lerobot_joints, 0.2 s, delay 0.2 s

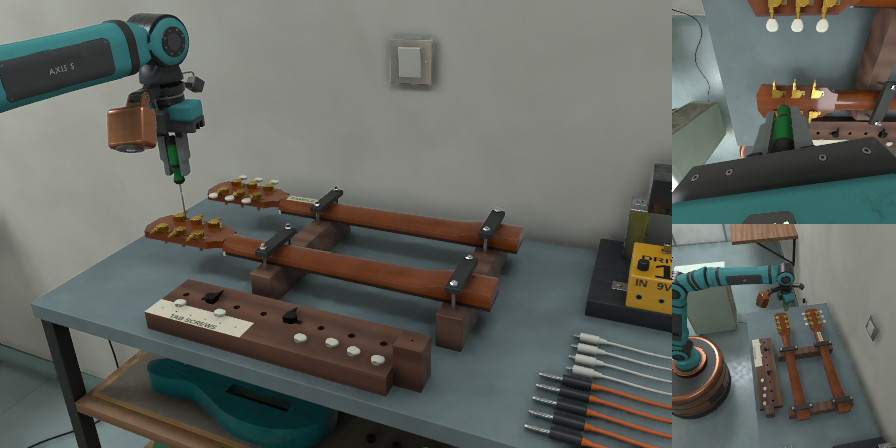R joints 12 13 74 0 92 157, 773 -156 190, 0 0 -100, 18 -98 0, 20. Base. Camera -72 -845 555, 83 37 -42, 39 -92 -4
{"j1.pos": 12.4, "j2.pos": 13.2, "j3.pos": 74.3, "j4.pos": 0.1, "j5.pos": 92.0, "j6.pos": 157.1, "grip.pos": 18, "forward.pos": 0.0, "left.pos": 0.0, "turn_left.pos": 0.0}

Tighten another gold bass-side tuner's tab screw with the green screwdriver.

{"j1.pos": 12.4, "j2.pos": 13.5, "j3.pos": 72.4, "j4.pos": 0.1, "j5.pos": 94.1, "j6.pos": 145.7, "grip.pos": 0, "forward.pos": -0.2, "left.pos": 0.0, "turn_left.pos": 0.0}
